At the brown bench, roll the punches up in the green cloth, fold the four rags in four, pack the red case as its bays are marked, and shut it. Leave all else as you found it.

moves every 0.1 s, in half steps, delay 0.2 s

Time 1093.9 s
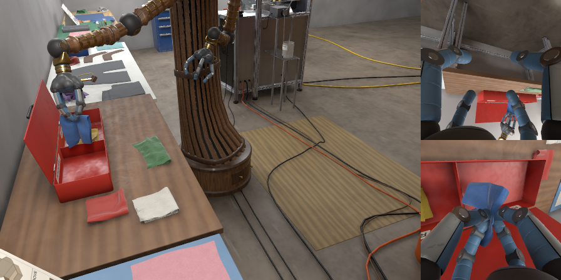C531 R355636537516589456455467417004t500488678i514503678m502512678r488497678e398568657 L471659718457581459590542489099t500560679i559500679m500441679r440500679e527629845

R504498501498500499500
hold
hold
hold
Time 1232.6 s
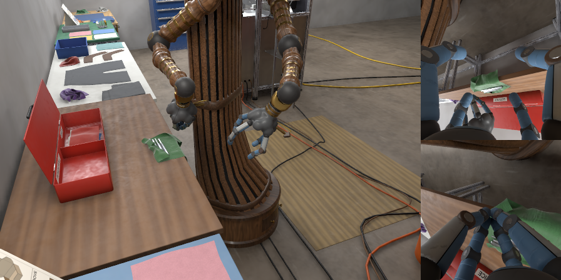C531 R458666571482585550455537419006t500487681i512500682m499513682r489499682e434585631 L528666526445582515537540416119t500570679i570500679m500431679r431500679e588592616

Rt500491501m501504499r494500499
Rt500497499i502499500r499500499
hold
R497500501t500501500
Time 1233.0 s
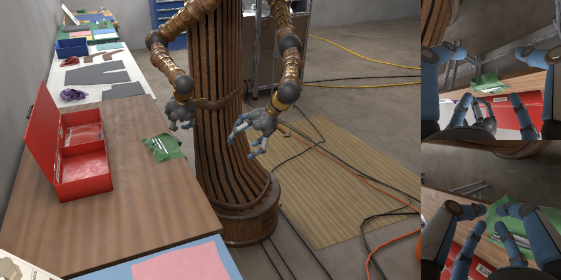C531 R458664570482585550454538419032t500474679i525502679m499525679r475499679e433584630 L528666526445582515537540416119t500570679i570500679m500431679r431500679e588592617

hold
R499500504i499499500m501499499r501501500
hold
hold
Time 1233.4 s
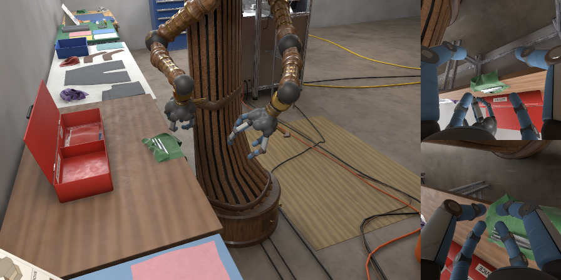C531 R457664570482585550454538419031t500475679i525501679m499526679r474499679e433584630 L528666526445582515537540416119t500570679i570500679m500431679r431500679e588592617

hold
R508514495502486501500t500501500
R518528487503472503500t500504498i495500498m500496498r505500498
R523534485505466504500t500502500i498500500m500499500r502500500
R525534486507466505500t500504500i496500500m500497501r504500500
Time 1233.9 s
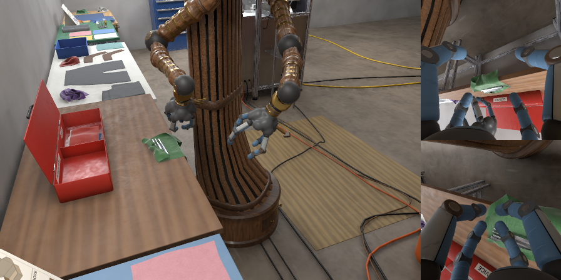C531 R458665569480584550458538418030t500475679i524500679m500525678r475500679e432584628 L528666526445582515537540416119t500570679i570500679m500431679r431500679e588592617

R525534486505466504500t500503501i497500501r503500501
R522532487505466504500t500504500i496500500m500496500r504500500
R522532487505466504500t500505500i495500500m500495500r505500500
R521532489503468503500t500505500i495500500m500495500r505500500e496508437
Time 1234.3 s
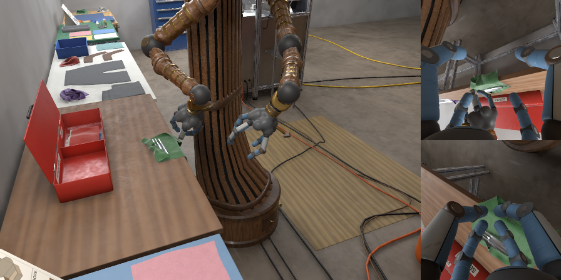C531 R462673565464581546479541411023t500479679i521500679m500522679r479500679e430587615 L528666526445582515537540416119t500570679i570500679m500431679r431500679e588592617

R510530495502480501500t500505500i495500500m500495500r505500500
R497530503t500505500i495500500m500495500r506500500
R491528507t500505500i495500500m500495500r506500500
R490528509t500505500i495500500m500494500r506500500
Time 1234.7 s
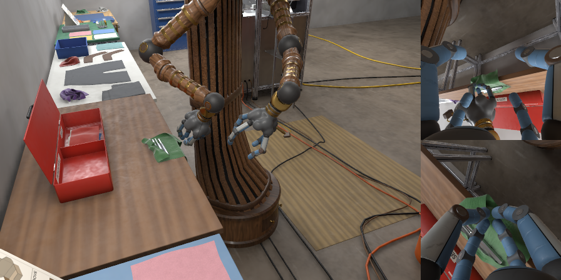C531 R466680562453579540497544410012t500485679i515500679m500517679r485500679e430589603 L528666526445582515537540416119t500570679i570500679m500431679r431500679e588592617

R490528509t500506499i494500499m500494499r507500499
R490528509t500506499i493500499m500493499
R490516515t500505497i494500497m500494497r507500496
R491504524t500507496i491500495m500491495r510499494
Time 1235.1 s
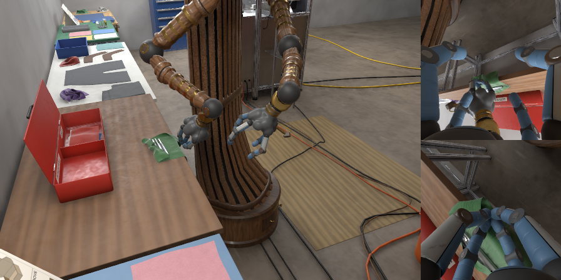C531 R464687564453579540497544410004t500489680i512500680m500513680r488500681e430589604 L528666526445582515537540416119t500570679i570500679m500431679r431500679e588592617

R489498528m500491495r510499495
R487498529t500507497
R488498527t500508497i489500495m500490495r512500495
R489500528t500511494i485499492m500485492r516500491
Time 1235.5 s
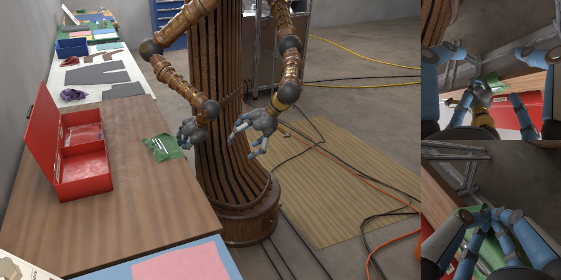C531 R462689568453579540497544410002t500490680i511500680m500512680r489500681e429588607 L528666526445582515537540416119t500570679i570500679m500431679r431500679e588592617

R489500528t500512493i483499491m500483491r518499490
R489498530e490482509
R491496531e490482509
R491496531e493484514
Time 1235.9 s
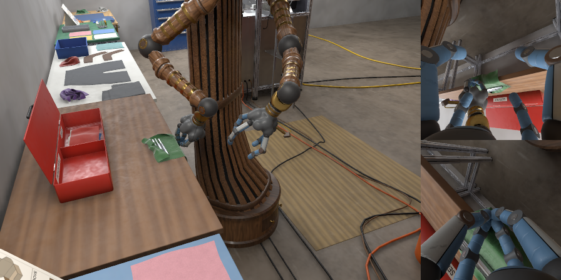C531 R459689574453579540497543410001t500491680i511501681m500511680r490501681e428585611 L528666526445582515537540416119t500570679i570500679m500431679r431500679e588592617

R493496531500500500500e495486519
R493494531
R493494531
R493494530
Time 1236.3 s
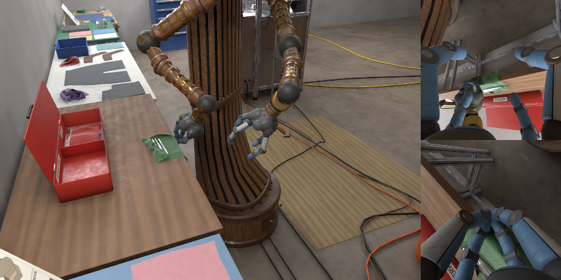C531 R457689580453579539497543410001t500490680i511500681m500511680r490501681e426581615 L528666526445582515537540416119t500570679i570500679m500431679r431500679e588592617

R507488522
R522480517
R527476512
R525474507m500484491
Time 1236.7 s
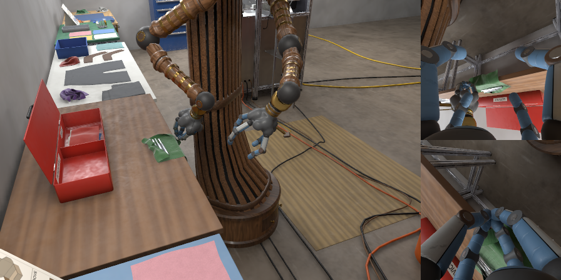C531 R457687586453579539497543410001t500490680i511500681m500511680r490501681e425578619 L528666526445582515537540416119t500570679i570500679m500431679r431500679e588592617

R514460484t500508495i489500493m500489493r512499492
R503446458t500504497i494500496m500494496r506499496
R496438447t500495499i504500498m500503498r496499498
R495440449t500489500i510500499m499509498r491500498e490494469
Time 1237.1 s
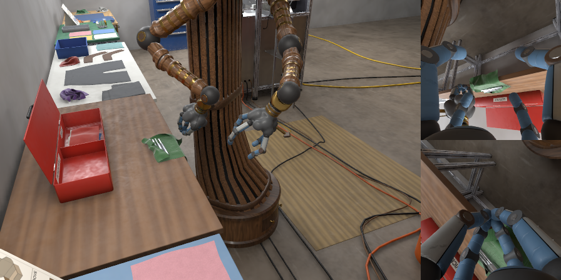C531 R462680585453579539497543410001t500490680i511500681m500511680r490501681e425578619 L528666526445582515537540416119t500570679i570500679m500431679r431500679e588592617

R497462469t500489501i508500499m500507499
Rt500495499r494500500
Rt500500499
hold
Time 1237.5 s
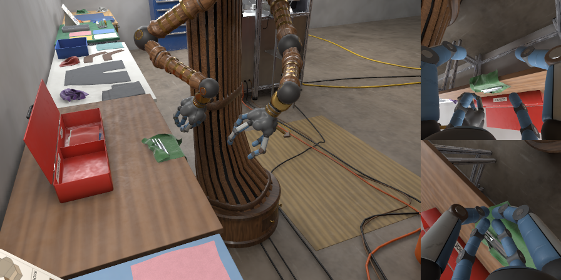C531 R461669575453579540497543410017t500481680i518500679m500517678r483500678e424577615 L528666526445582515537540416119t500570679i570500679m500431679r431500679e588592617

R496498499498498499500t500498500i503500500m500503500r497500500
R481488478493492491500t500492500i508500500m500509500r491500500e492480521
R462478458488488481500t500498500i502500500m500503500r497500500e504480563
R452474450485486477500t500495500i506500500m500506500r494500500e517488592
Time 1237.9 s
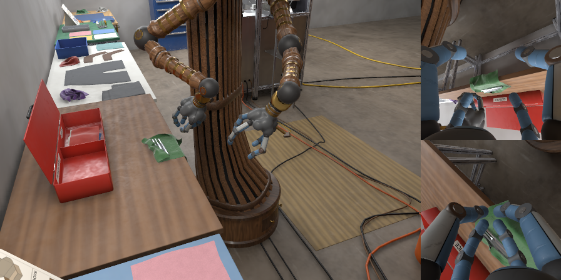C531 R461669575453579539498543410020t500480679i520500679m500519679r480500679e423577614 L528666526445582515537540416119t500570679i570500679m500431679r431500679e588592617

R452474452482484478500i503500500r497500500e524494590
R452474450482484478500t500491500i508500500m500509500r492500500e525496576
R452476450483484477500t500498500i502500500m500503500r498500500e523494564
R453488461485482477500t500494500i506500500m500506500r494500500e522494555
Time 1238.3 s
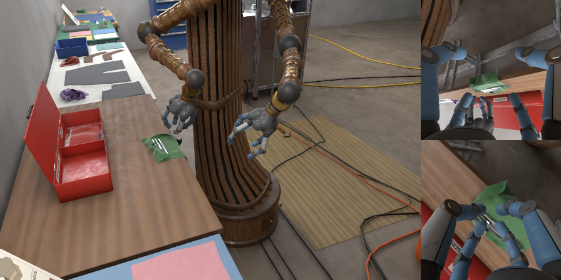C531 R452664564463589527513533407033t500474679i526500679m500526678r474500678e426573631 L528666526445582515537540416119t500570679i570500679m500431679r431500679e588592617

R454502474489482479500t500498500i503500500m500503500r497500500e520496548
R456508479489482479500t500492500i509500500m500508500r491500500e525504541
R456510481489480479500t500498500i503500500m500503500r497500500e527512536
R456510481491480479500t500494500i507500500m500507500r493500500e528520528
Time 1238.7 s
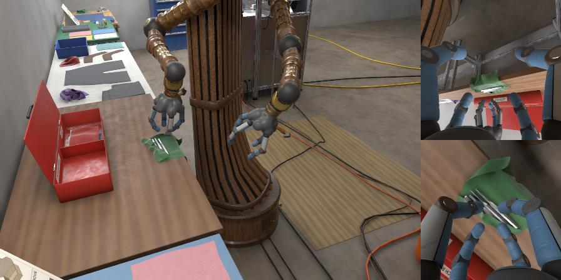C531 R443662555476596514530521407045t500467679i532500679m500532678r468500678e431572643 L528666526445582515537540416119t500570679i570500679m500431679r431500679e588592617

R458510480491480479500t500497500i503500500m500503500r497500500e528528517
R456510479491482479500t500492500i508500500m500508500r492500500e524530509
R460510481490482481500t500489500i512500500m500511500r489500500e521530501
R476504491493488489500t500485500i516500500m500516500r484500500e513520499
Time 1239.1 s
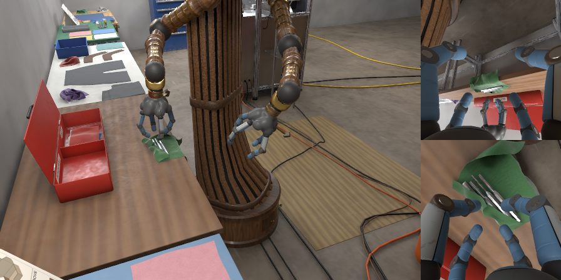C531 R434665550491599505546509411058t500461679i538500679m500539678r461500678e436576649 L528665526445582515537540416119t500570679i570500679m500431679r431500679e588592617

Rt500483500i518500500m500518500r482500500e504508500
R501498503t500483500i518500500m500518500r482500500
Rt500483500i518500500m500518500r482500500
Rt500483500i518500500m500518500r482500500
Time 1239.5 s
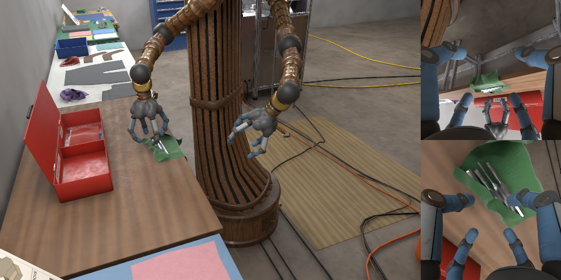C531 R428666547501600501554500416090t500445679i554500679m500554678r446500679e439580649 L528666526445582515537540416119t500570679i570500679m500431679r431500679e588592617

Rt500482500i518500500m500518500r481500500
Rt500482500i518500500m500518500r481500500
Rt500484500i518500500m500518500r482500500
Rt500488500i514500500m500514500r487500500
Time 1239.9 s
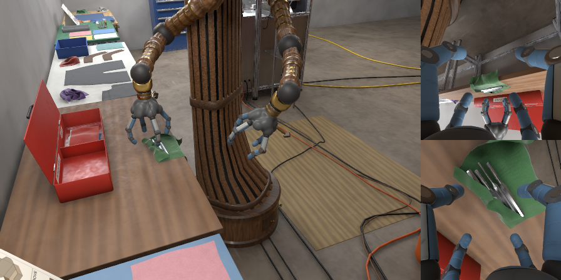C531 R428666547500600500553500415134t500422679i576500679m500576679r423500679e439580649 L528666526445582515537540416119t500570679i570500679m500431679r431500679e588592617

hold
hold
Rt500499500
Rt500501500i498500500m500498500r501500500
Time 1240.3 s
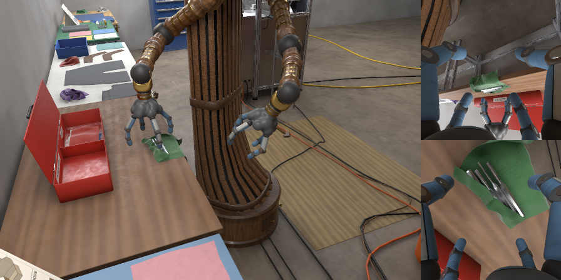C531 R428666547500600500553500415170t500405679i595500679m500595679r405500679e439580649 L528666526445582515537540416119t500570679i570500679m500431679r431500679e588592617

R499512502i499500500m500499500r500500499e512518496
R499534502i501500500r500500499e530544494
R499548502500502500500i500500499r501500500e544560491
R499550502e548562490
